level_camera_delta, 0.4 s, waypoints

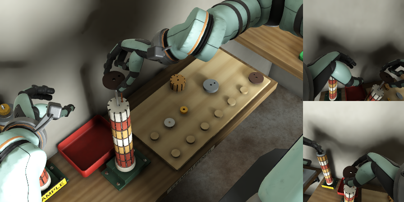R -81 595 520, -54 76 -35, -55 -1 83, 24, tips 13 14 105, 13 65 105, 5 37 53. L -175 568 447, 51 57 64, 78 1 -63, 40, tips 13 -13 104, 18 -65 105, 4 -66 105. Base. Camera 949, -1 79 62, 100 2 0

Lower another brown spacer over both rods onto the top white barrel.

R501507500502494496485t500517497i501483497m500500500 L500500500500500500501t500501499i500500500m500500500 B500500500
